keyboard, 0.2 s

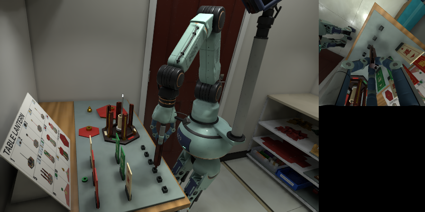R 62 433 659, 0 100 -1, -91 0 -42, 8, tips 0 -11 146, 11 7 146, -11 6 146. Base. Camera 626, 5 40 91, 99 -13 0

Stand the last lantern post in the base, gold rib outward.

> a20 w45 e15 x1
